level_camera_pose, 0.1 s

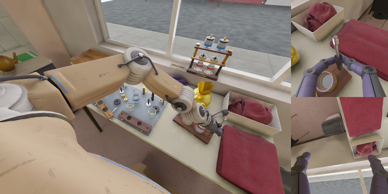R 601 257 20, 31 91 26, -63 0 77, 126, tips 0 -74 146, 0 74 147. L 352 498 251, 75 65 9, 10 2 -99, 10, tips 0 12 145, 0 -15 146. Base. Head 36 48. Camera 627, 0 74 67, 100 0 0
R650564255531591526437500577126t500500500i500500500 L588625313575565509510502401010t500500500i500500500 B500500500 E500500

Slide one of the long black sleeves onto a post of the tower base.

L588631313576565509510502401000t500485493i500525488
